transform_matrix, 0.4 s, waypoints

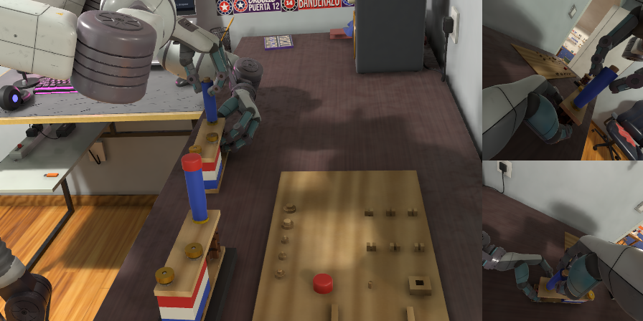R 571 194 181, 3 2 -100, 90 -43 1, 22, tips 21 37 153, 34 80 155, 9 77 154. L 580 199 43, -69 -62 -38, -67 74 1, 37, tips 22 -28 153, 30 -85 154, 6 -87 154. Base. Camera 666 -1069 634, -2 89 -46, 100 -2 -10
right matrix: 0.433 0.901 0.025 0.571 0.901 -0.433 0.022 0.194 0.031 0.013 -0.999 0.181; gripper: 0.022; thumb: 0.021 0.037 0.153; index: 0.034 0.080 0.155; middle: 0.009 0.077 0.154
left matrix: -0.275 -0.667 -0.692 0.580 -0.260 0.745 -0.615 0.199 0.926 0.011 -0.378 0.043; gripper: 0.037; thumb: 0.022 -0.028 0.153; index: 0.030 -0.085 0.154; middle: 0.006 -0.087 0.154
base: 0.000 0.000 0.000

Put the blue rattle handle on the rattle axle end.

right matrix: 0.000 1.000 0.008 0.571 1.000 0.000 0.025 0.194 0.025 0.008 -1.000 0.182; gripper: 0.038; thumb: 0.021 0.026 0.153; index: 0.034 0.089 0.155; middle: 0.009 0.089 0.154
left matrix: -0.289 -0.664 -0.690 0.580 -0.264 0.748 -0.609 0.199 0.920 0.006 -0.391 0.044; gripper: 0.023; thumb: 0.025 -0.044 0.150; index: 0.030 -0.076 0.152; middle: 0.006 -0.081 0.152
base: 0.000 -0.001 0.000
